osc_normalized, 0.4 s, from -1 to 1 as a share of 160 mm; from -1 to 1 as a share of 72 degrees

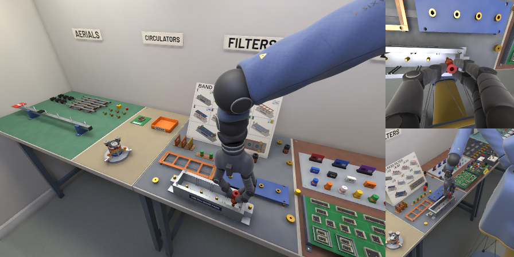R 503 7 92, -2 -16 -99, -12 -98 16, 11, tips 0 -17 177, 15 17 178, -15 17 178. Camera 139 25 577, 78 27 -57, 32 -95 0

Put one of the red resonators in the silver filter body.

[0.003, -0.003, -0.118, 0.000, 0.000, 0.000, 1.00, 0.000, 0.000, 0.000, 0.000, 0.000, 0.000, 0.000, 0.000, 0.000]
